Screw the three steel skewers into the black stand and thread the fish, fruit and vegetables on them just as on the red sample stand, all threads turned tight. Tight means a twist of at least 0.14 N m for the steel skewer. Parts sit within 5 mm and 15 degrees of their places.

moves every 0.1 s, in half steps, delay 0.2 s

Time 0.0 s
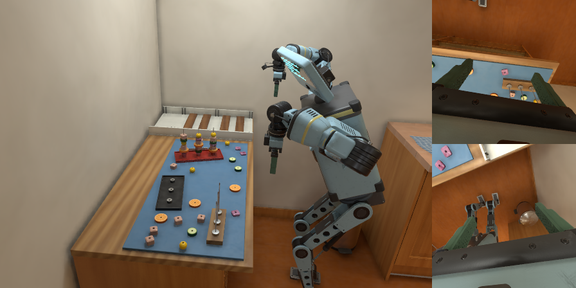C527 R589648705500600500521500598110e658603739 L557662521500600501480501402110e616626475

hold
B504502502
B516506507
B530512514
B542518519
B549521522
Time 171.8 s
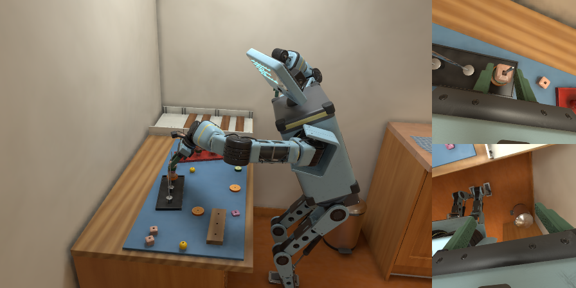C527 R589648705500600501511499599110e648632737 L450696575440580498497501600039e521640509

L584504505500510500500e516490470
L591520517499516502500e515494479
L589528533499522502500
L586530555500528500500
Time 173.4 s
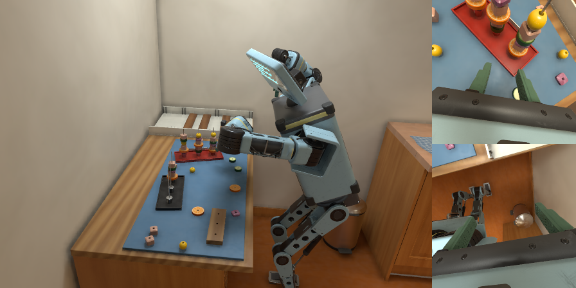C527 R589648705500600501511499599110e648632737 L510700633453574548573501569047e515640536

L546506605504536501500e502508577
L534514609504536501500e506516579
L520520609504534501500e508522576
L503524602504528501500e511522571
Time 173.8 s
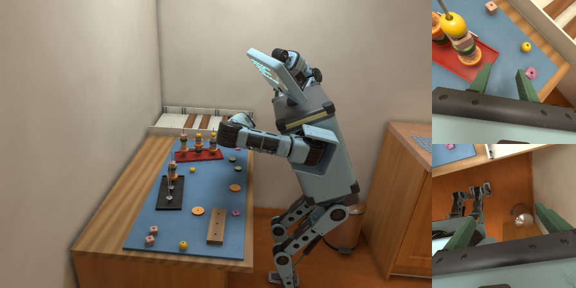C527 R589648705500600501511499599110e648632737 L521702656468573561589501546047e515643553

L489526590504522501500
L483524566502516501500
L483518542502510501500
L489508519
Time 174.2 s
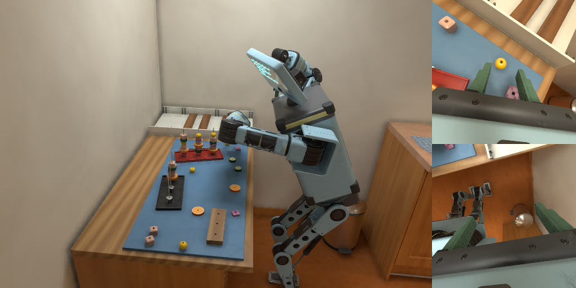C527 R589648705500600501511499599110e648632737 L521707677480571568596501527047e518648568

hold
L498500499500500500500
hold
hold
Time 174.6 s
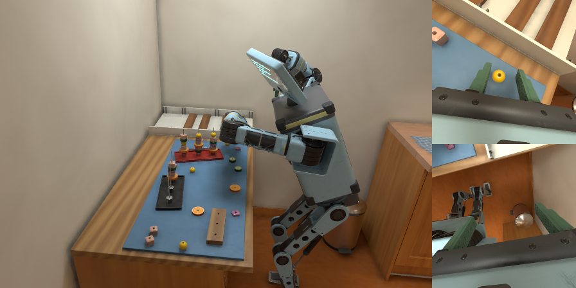C527 R589648705499600501510499599110e648632737 L519709681482571568597501524047e518649569

L494512501
L492524502
L493534503
L493540503e501522506
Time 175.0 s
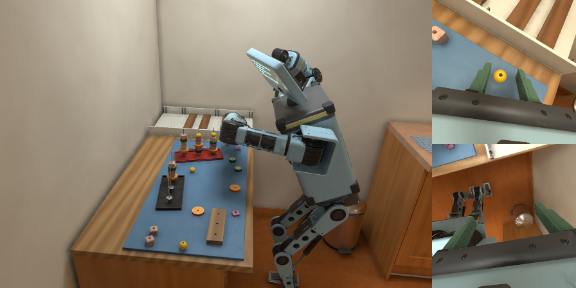C527 R589648705499600501511499599110e648632737 L519711681482571568597501524047e518650569

L497536501
L498524499
L500512500
hold
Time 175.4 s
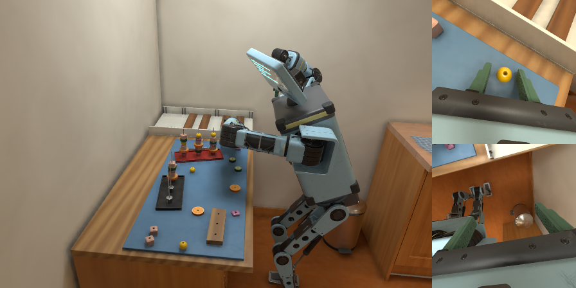C527 R589648705499600501510499599110e648632737 L518719681482571568597501524047e518655571

hold
L500500500500500500478
hold
hold
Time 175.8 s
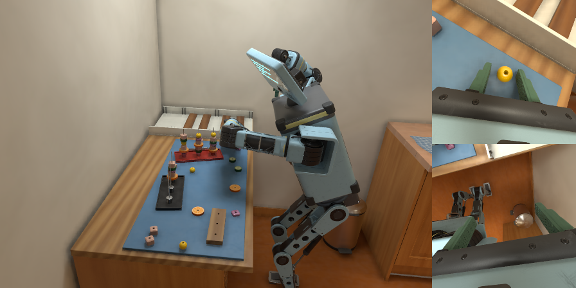C527 R589648705499600501510499599110e648632737 L518719681482571568597501524039e518656571

hold
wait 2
L499482497
L500460490500498500500
L500442468500494500500e491458467
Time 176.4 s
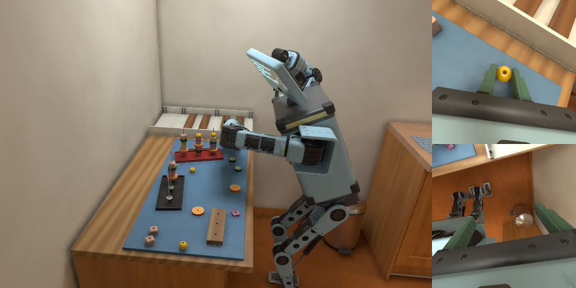C527 R589648705499600501511499599110e648632737 L518719681482571568597501524027e518656571

L501436442500490500500e488450448
L499436421500484500500e486454429
L497442410500482500500e489458422
L487446406500480500500e494458418
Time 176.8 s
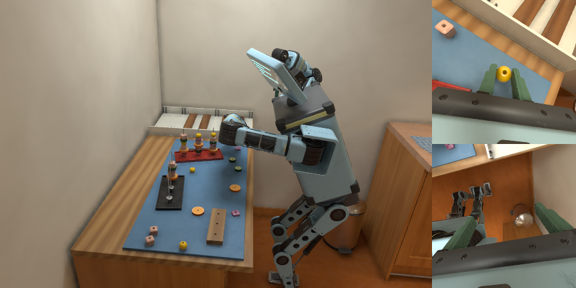C527 R589648705499600501511499599110e648632737 L518706672478571567595501530027e516645560

L478448405498478499500e499458417
L470454403498478499500e503468415
L461458405500478500500e506474411
L454462405500476500500e514470413
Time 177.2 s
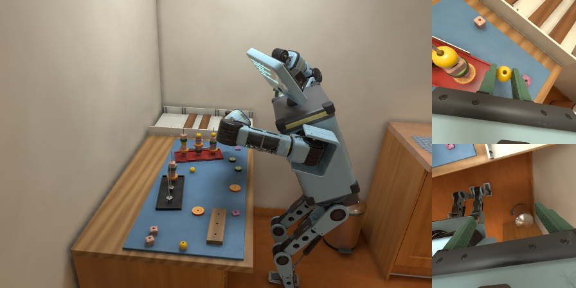C527 R589648705499600501511499599110e648632737 L515696654469571564590501543027e515639546

L449466406498476499500
L442470408498476499500
L438472411500476500500e525484425
L434476413499474502500
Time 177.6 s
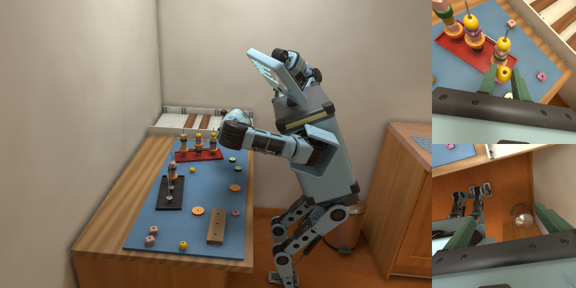C527 R589648705499600501510499599110e647632737 L506687633459571558582500558027e518633526

L433476414499474502500
L430478415498476499500
L428478414500476500500e528498442
L430478415500476500500e529494447
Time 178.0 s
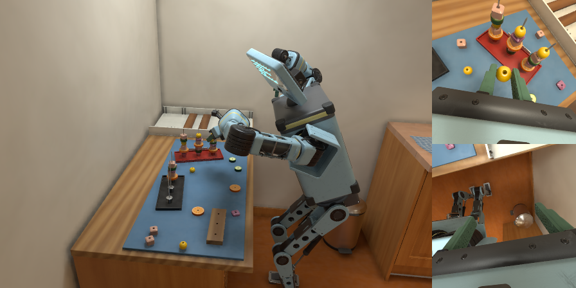C527 R589648705499600501510499599110e647632737 L492681614449571549570501572027e523631511

L430478415500476500500e526500455
L430478415500474500500e525500461
L430478415500474500500
L434480420500476500500
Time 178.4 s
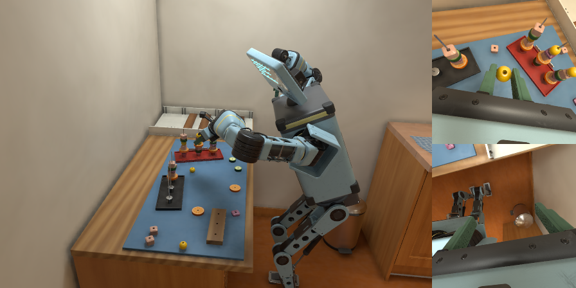C527 R589648705499600501511499599110e647632737 L475676592440571538554500584027e531631497

L441482427499480502500
L456486445499484502500
L470490462500488500500
L484494481
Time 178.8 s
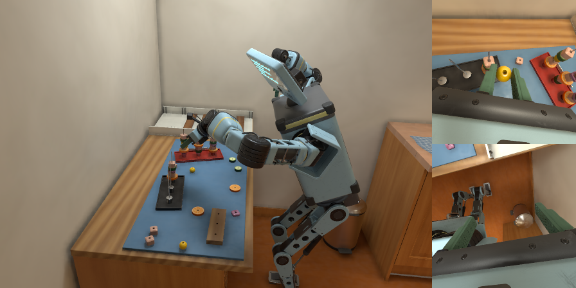C527 R589648705499600501510499599110e647632737 L461672575435571527539501592027e534632492

hold
L500500500
hold
L497500501
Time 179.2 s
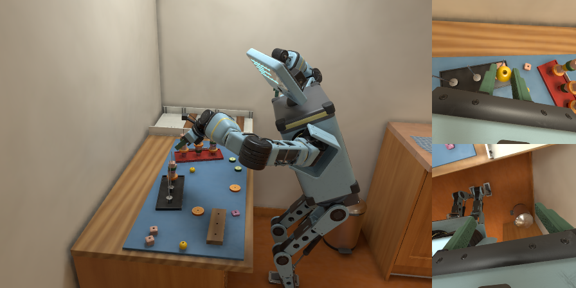C527 R589648705499600501510499599110e647632737 L459671572434571525536500593027e534633491

L484502506e493492514
L471504514
L461506517
L460512516
L470518511
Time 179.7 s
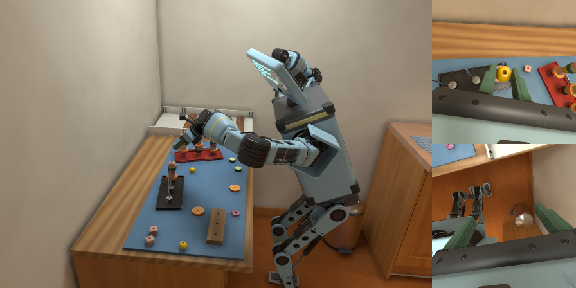C527 R589648705499600501511499599110e647632737 L454671573434571525536501593027e531632495

L487520505
L497520501
L500520500
L498524499
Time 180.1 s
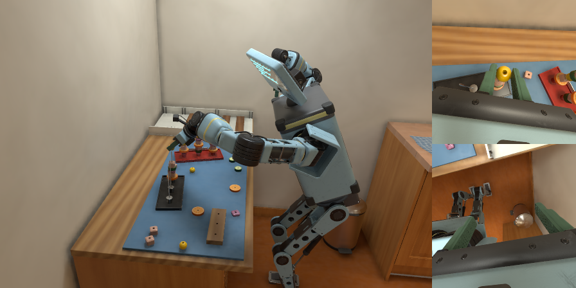C527 R589648705500600501511499599110e647632737 L449675575434571525536501593027e529634498

L500530500
L500542500
L500548500e493518503
L500542500e496514499
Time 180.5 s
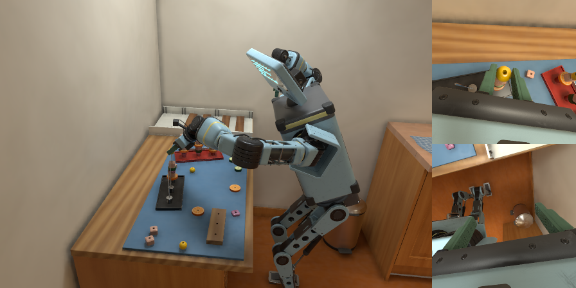C527 R589648705499600501511499599110e647632737 L449681575434571525536501593027e528638498

L500528500e497508501
L500514500
L500506500500500500512
L500500500
